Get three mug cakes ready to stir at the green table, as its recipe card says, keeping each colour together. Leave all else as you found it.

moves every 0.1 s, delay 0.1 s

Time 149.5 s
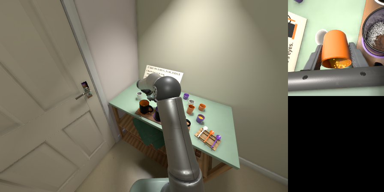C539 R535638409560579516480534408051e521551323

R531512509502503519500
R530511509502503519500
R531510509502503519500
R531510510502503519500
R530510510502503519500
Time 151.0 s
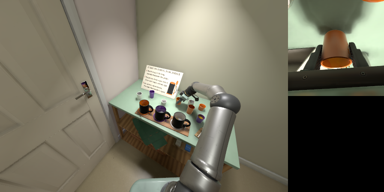C539 R583657425464589527443502418051e586572325

R503513501
R499507500
hold
hold
hold
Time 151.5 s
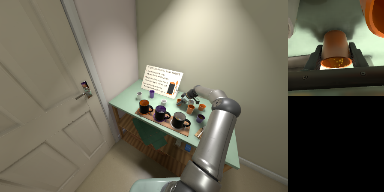C539 R585662425459587529442500418051e591578325

R500500500500500500523
hold
hold
hold
R501496499
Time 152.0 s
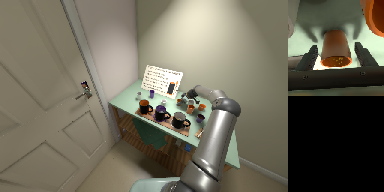C539 R585662425459587529442500418074e591578326

R503488498
R507476495500498500500
R511462492500494500500e504490490
R514458486500490500506
R516464478500485500500
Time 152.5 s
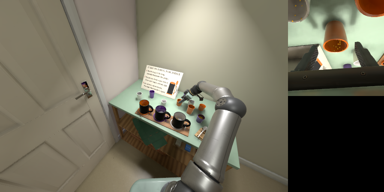C539 R588649422458587527447500415075e592575323

R519475469500482500500
R525486461500481500500
R528494455500481501500
R530498453499482501500
R530500453499482500500
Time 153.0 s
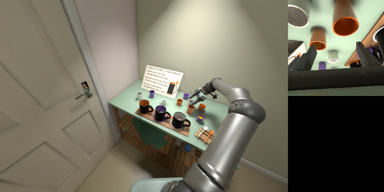C539 R601639402451586511478501402080e598571314

R530503453500482500500
R529507456500482500500
R526512461499482500500
R519515471499484500500
R511515483500489500500
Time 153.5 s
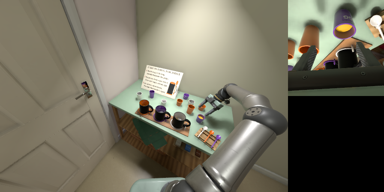C539 R616643379450587494512500401080e606571304

R504511493500494500500
R501505498
R500501500
hold
hold
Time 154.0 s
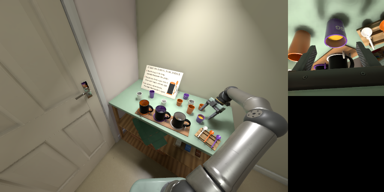C539 R618646376451586490520500402080e608573303

R497507500
R494517499500500499500
R490528498
R488533498
R490527498
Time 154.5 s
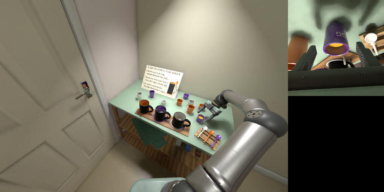C539 R615655375451587490520500402080e609574303

R494516498
R498506499
hold
hold
R500500500500500500460
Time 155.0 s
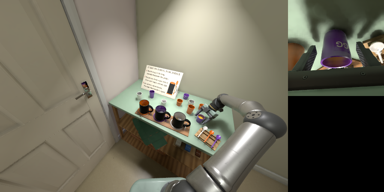C539 R613661375451587490520500402080e610576303

R500500500500500500460
R500500500500500500460
R500500500500500500460
R500500500500500500490
R500500500500500500490
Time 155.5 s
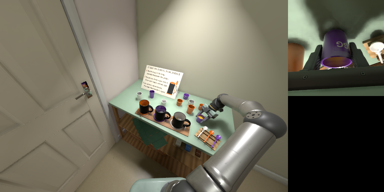C539 R613661375451587490520500402052e609576303

R500495500500500500490
R500487501
R495475501500499500500
R488463502500498500500
R478458504500498498500
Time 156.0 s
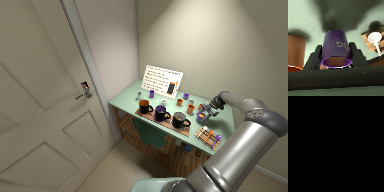C539 R611654375452587490521500402052e608573303

R467462506501498497500
R458469507501498496500
R455475508501498495500
R452480509501498495500e477477499
R451483509502498494500
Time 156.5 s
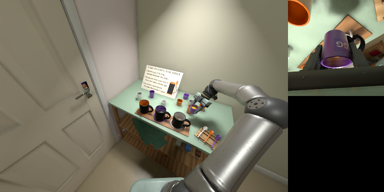C539 R591636379459591489525500403052e596557301

R451485509502498493500
R450486510502498492500
R451488510502498491500
R451488510503498490500
R452491510504498489500
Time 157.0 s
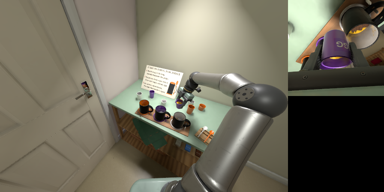C539 R564629384474596492528500404052e581546302

R454497510504498487500
R465504508504498488500
R480510505503498491500
R493510502502499495500
hold
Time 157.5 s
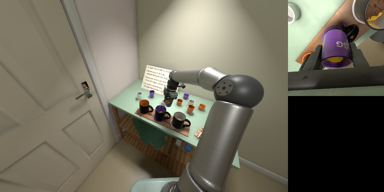C539 R545630388494600498532500405052e566541305

hold
hold
R500500499500500499500
hold
hold
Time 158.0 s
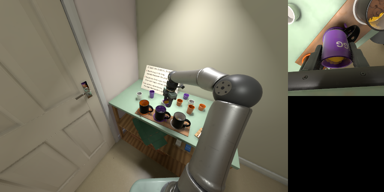C539 R545631388495600498532500405052e565541306

hold
hold
hold
hold
R500499501501500498500
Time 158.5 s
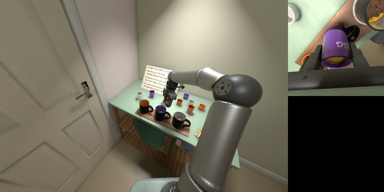C539 R545631388495600498532500405052e565540305

R501499501502500495500
R502499500503500490500
R503498500505500486500
R502498501505500484500
R502499501505500483500
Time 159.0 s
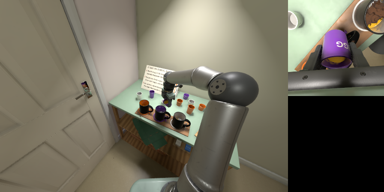C539 R546630388512599504532500405052e559538304

R502500501506500482500
R501499500506500482500
R501500500506500483500
R501501500506500483500
R500500500505500483500
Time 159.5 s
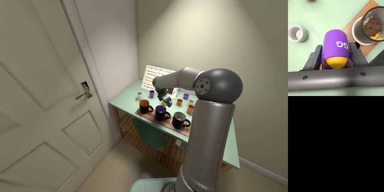C539 R547630388543589515532500405052e548536304

R500500500505500483500
R500501500506500483500
R499501500506500483500
R498502500505500483500
R498501499505500482500e487510515
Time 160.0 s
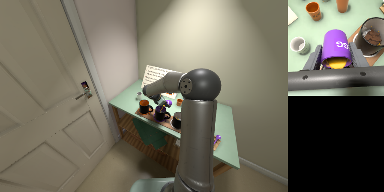C539 R547631388569568523532500405052e539537308

R498501499506500482500
R498502499506500483500
R497500499506500483500
R496498499506500483500
R496495499505500483500
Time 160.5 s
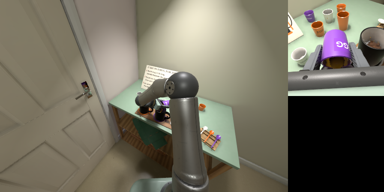C539 R545631388587539530532500405052e531544316

R497493498505500483500
R496493498505500484500
R496493499505500485500
R497495499504500488500
R498497499503500492500
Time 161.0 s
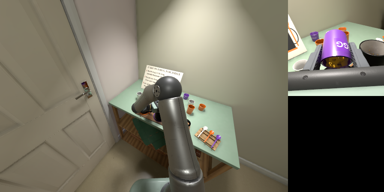C539 R543628387594509532532500405052e522551323

hold
R499499500500500499500
hold
R500500500
hold
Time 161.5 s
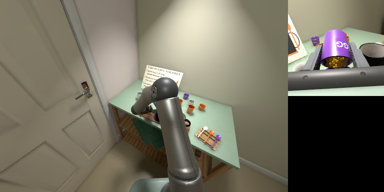C539 R543627387595503532532500405052e520553324

hold
hold
R501500500499500503500
R502501501498500506500
R503501501496500511500
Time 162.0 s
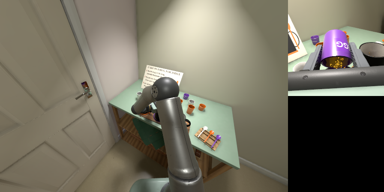C539 R543627387594507532532500405052e520552324

R504502501495500515500
R505502501495500517500
R504502501494500518500
R505499501494500518500e522484482
R508496500494500518500e523484481
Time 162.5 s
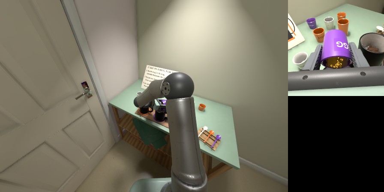C539 R545628388588537530532500405052e528544317

R516495498494501518500
R523494496494501518500
R529497495495501518500
R531501494495502518500
R531505494494502518500
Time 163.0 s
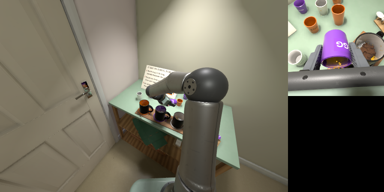C539 R557626386570567523530500405052e540535305

R530508494494501518500
R530510494495501518500
R530511494495502518500
R530513494495502519500
R529515494495501519500
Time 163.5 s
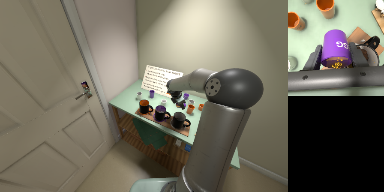C539 R574631383543589512527500404052e552533298

R528516494495501518500
R528517494495501518500
R528517494495501518500
R529517494495502518500
R528517494496502518500
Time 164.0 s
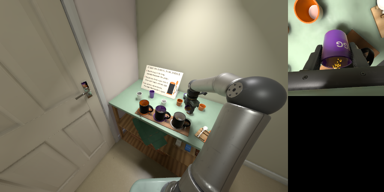C539 R589641380510599502525500403052e570539299

R528517494496501518500e544526502
R527517494496501518500
R527518494496502519500
R525518495496501518500
R525518495496501518500
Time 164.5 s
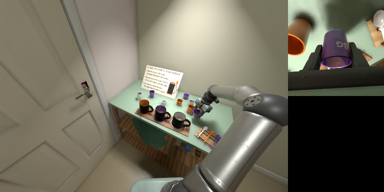C539 R604650377475597495522500402052e593554301

R521519496496501517500
R516520496497502515500
R508518498498501509500
R503514499499500503500
R500508500
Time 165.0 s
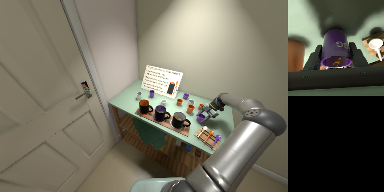C539 R613660375451587490520500402052e608573304

hold
hold
hold
R500500500500500500522
hold
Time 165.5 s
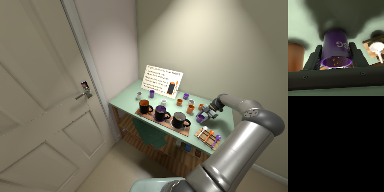C539 R613661375451587490520500402052e608575305

hold
hold
R501497501
R503490501
R507480501500499501500
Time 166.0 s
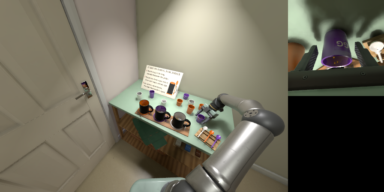C539 R613660375451587490520500402074e608575305

R510470500500496501500
R511470494499491502500
R507478483499486503500
R504489473499484504500
R502497466498483503500
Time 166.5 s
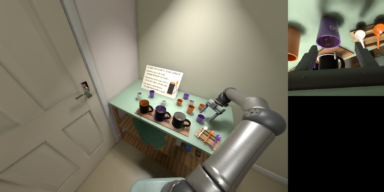C539 R618647370450585482536500407074e607573304

R501506468498483503461
R500513475498484503500
R500516483498486503500
R500514491498490502500
R500510497499495501500
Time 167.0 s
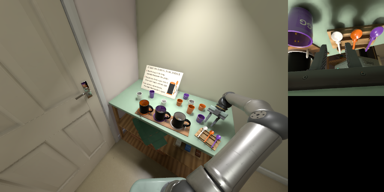C539 R618652357454581465561500421035e609572301

hold
hold
hold
R497509498
R494518495500499499500
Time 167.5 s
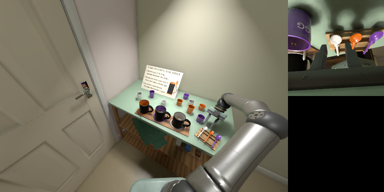C539 R618655356454581463563500422035e609574302

R494519494
R496514496
R498508498
hold
hold
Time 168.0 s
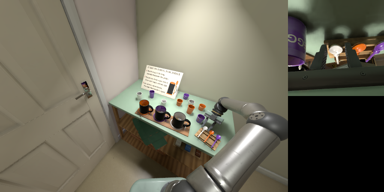C539 R616662354455581463564500423035e610575301

R500500501500500500465
hold
R500500500
hold
hold
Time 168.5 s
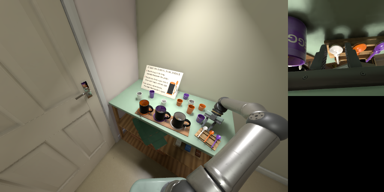C539 R616662354455581463564500423029e610575301

hold
R500499500
R500494500501501500500
R498487501502501499500
R493480502505503494500
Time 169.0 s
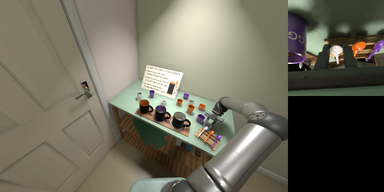C539 R616660354455582464563500422025e610574301

R488476503508505489500
R485473503510506486500
R484472503510506485500
R482471503510506485500
R482471504510506485500
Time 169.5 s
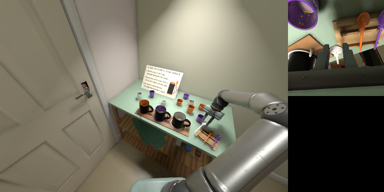C539 R608646356473595482555500417025e599554291

R482472504509506485500
R482471504509506485500
R482471503508506485500
R482471502508506484500
R482471503508506484500
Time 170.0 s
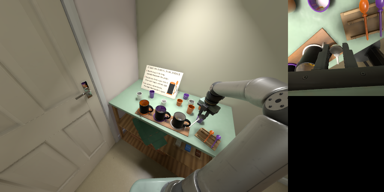C539 R598631358501600500545500411025e576534281

R482470503507506484500
R483472503507506483500
R484473502507506483500
R485476501506506483500
R486479502505506483500
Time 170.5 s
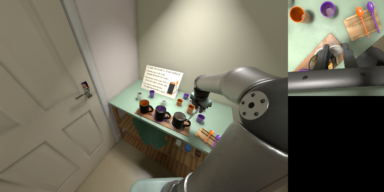C539 R589615359533594513534500406025e550525272

R486483502505506483500
R488487501505506482500
R490493500504506482500
R492497500504506483500
R494504500504506483500
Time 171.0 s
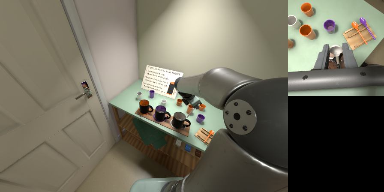C539 R582608359563576515524499403025e541524269

R496510500503506484500
R499513501503505488500e520506523
R500512500502503492500
R501507499
hold
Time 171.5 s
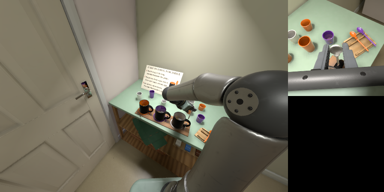C539 R581613359580559513516500401025e548526279

hold
hold
R500503500500500499500
R499507500500500497500
R499509500
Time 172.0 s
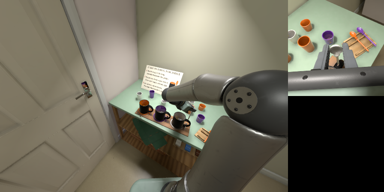C539 R581614359581558512515500401025e549526280

R499509500
R500514499
R500521500
R500526500
R500529500
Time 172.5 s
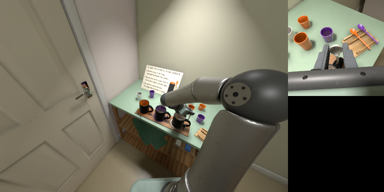C539 R581622359581557513516500401025e553529286

R500529500
R500526500e515512522
R500519500e512510516
R500512500
R499506500
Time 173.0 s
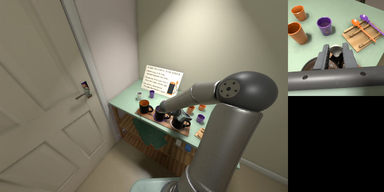C539 R581636359581557513516500401025e560535297

R500502500
hold
hold
R500500500500500500516
hold
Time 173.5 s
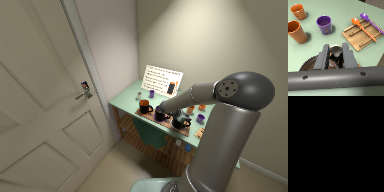C539 R581636359581557513516500401030e561535299

hold
hold
R498496499
R493489499
R489482498499499504500
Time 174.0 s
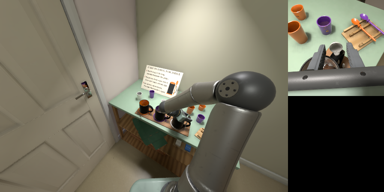C539 R580635359581557513516500401041e560535298

R489476499497497511500
R494475498497495516494
R501480498497494518500
R509488497496494518500
R514496496495494518500
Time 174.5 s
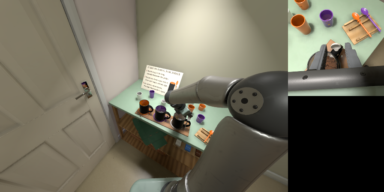C538 R577624358564575515523499403035e551526279

R518503495495493518500
R521508494495493518500
R524512493495494518500
R525515492494494518500
R527517491493494517500e541509502
